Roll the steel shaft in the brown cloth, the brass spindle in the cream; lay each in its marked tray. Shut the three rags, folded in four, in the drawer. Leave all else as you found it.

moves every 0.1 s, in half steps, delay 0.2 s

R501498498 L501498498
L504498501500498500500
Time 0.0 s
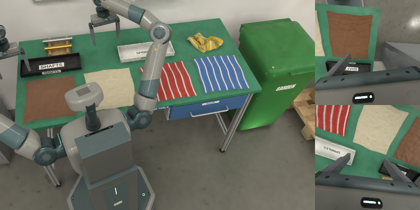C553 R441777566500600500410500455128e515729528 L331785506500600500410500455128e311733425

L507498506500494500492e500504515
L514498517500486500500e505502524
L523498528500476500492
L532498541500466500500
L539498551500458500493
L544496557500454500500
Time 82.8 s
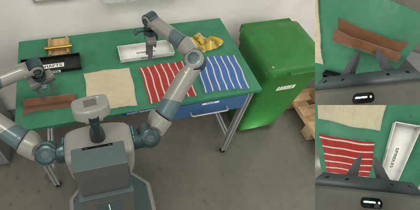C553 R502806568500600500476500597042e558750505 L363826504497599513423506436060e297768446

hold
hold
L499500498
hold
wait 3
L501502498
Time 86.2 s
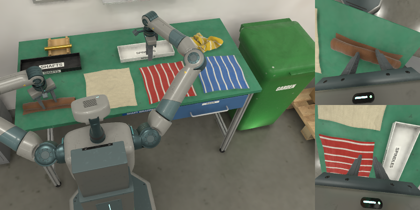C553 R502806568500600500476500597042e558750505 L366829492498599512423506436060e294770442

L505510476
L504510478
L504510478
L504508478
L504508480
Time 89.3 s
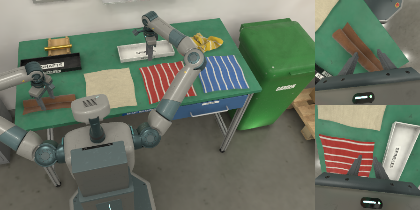C553 R501806568500600500476500597042e558750505 L367823489498600505469504405072e296764440

L500502508497452497500
L500502508496452499500e507490504
L498500508496454499500e508488502
L498500508496458499500
L498500506499466498500
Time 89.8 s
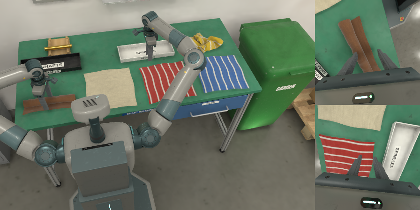C553 R501806568500600500476500597042e558750505 L366823491499600501504501400076e298762441

L498500506499474498500
L499500502500484500500
hold
hold
hold
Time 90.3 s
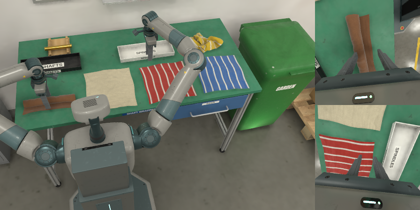C553 R501806568500600500476500597042e558750505 L366823492500600500521500402076e298762441

hold
L499498502500504500500
L499498504500510500497
L497498512502520501500
L495496515502530501500
L494496521504538501500
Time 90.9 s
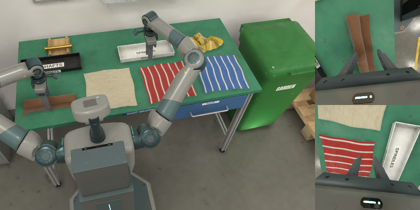C553 R502806568500600500476500597042e558750505 L366823493500600500518500402073e298762442

L493494523504542501494e502508515
L493494525504544501500e502508515
L495494526503546503500e502508515
L495496524503546503500e501510517
L496496522501546502496e501512517
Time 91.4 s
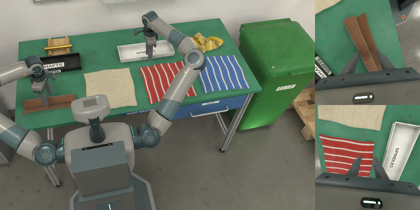C553 R501806568500600500476500597042e558750505 L365823497499600502493502400067e298763443

L494498519501546502500e500512515
L495500517501546502500e500512515
L495502515501546502500
L496502513501546502500
L496502513501546502500
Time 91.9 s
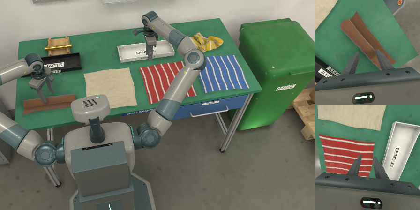C553 R501806568500600500476500597042e558750505 L364823501499600504463503407063e299765446

L496504513501546502497
L497504512501542502500
L499510510502536501500
L498514506502526501500
L499518504502516501500
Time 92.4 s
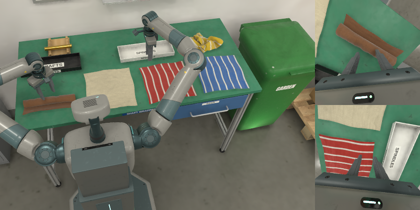C553 R501806568500600500476500597042e558750505 L363824504498600505435503424060e298768449

L500518500e499506504
L501514498500504500500
L501508498
hold
hold
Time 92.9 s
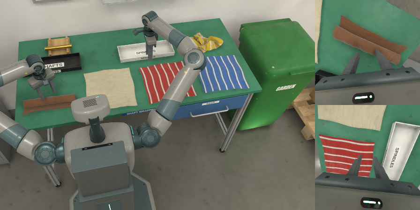C553 R501806568500600500476500597042e558750505 L363827505499600505429503429060e297770449

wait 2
L501500498
L501502498
L501506498
L501508498
L500508500
L500508500
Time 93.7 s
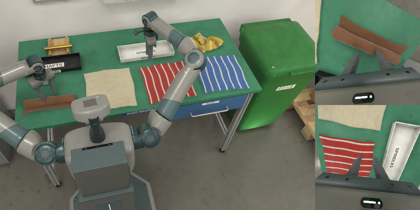C553 R502806568500600500476500597042e558750505 L363828505499600505429503429060e297770449

L500508500
hold
L501506498
hold
hold
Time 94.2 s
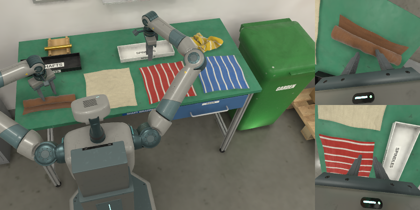C553 R502806568500600500476500597042e558750505 L363829505498600505429502429060e297771450

hold
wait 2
L499504498
L500504492
L501506488
L505506485
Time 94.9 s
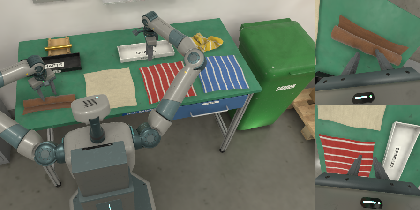C553 R502806568500600500476500597042e558750505 L363829505498600505429502429060e297771450

L505506485
L503506482
L503506482
L504508480499500498500
L506508481
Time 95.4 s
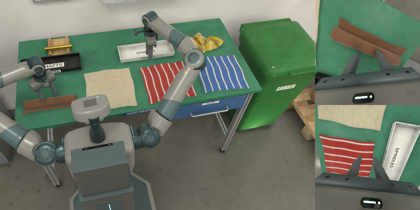C553 R502806568500600500476500597042e558750505 L363829503498600505429502429060e297771449

L506506479
L507506477
L505506476499500498500
L505506476
L505506476
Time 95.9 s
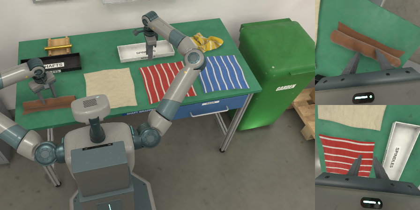C553 R502806568500600500476500597042e558750505 L364829499498600504429501429060e297771448

L507506477
L507506477
L507504477499500498500
L505504474
L505506474
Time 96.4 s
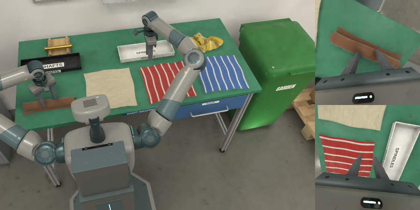C553 R502806568500600500476500597042e558750505 L365829495499600504430502429060e296771446

L505508474
L505508474
L505508474
L505508474496502501500
L505508474
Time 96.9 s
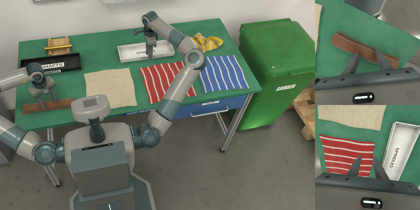C553 R502806568500600500476500597042e558750505 L366829491500600504430503429060e295771444

L505508474
L505508474
L505508474
L505506476496500501500
L505506476
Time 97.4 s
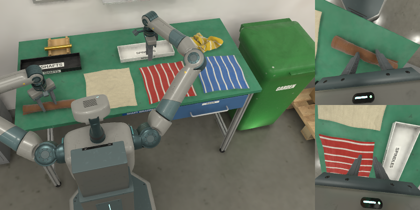C553 R502806568500600500476500597042e558750505 L367829487500600503429503429060e294771443

L505506476
L505508476
L506508479
L506506479496500501500
L506506481
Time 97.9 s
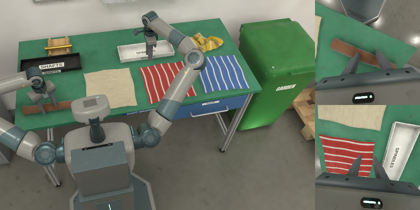C553 R502806568500600500476500597042e558750505 L368829483500600503429502429060e294771442

L504506480
L504506480
hold
L503506488
hold
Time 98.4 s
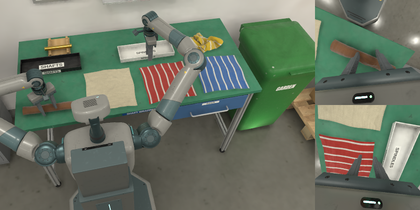C553 R502806568500600500476500597042e558750505 L369829480500600502430502429060e294771441

hold
hold
hold
L499504496
L499502496
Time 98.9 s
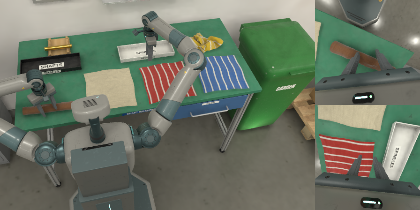C553 R502806568500600500476500597042e558750505 L369829479501600502430502429060e294771441

L499500496
L501498498
L501496498
L501492498
L501490498
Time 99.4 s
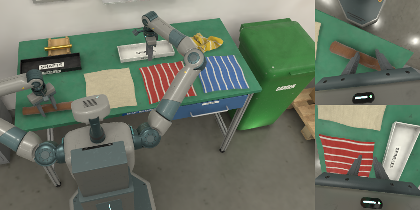C553 R502806568500600500476500597042e558750505 L369829479500600501430501429060e294771441

L501482498
L501478498
L501474498
L501474498
L501476498
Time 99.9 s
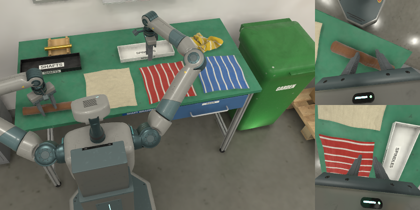C553 R501806568500600500476500597042e558750505 L369827479500600501429501429060e294770441

L501480498
hold
hold
hold
hold
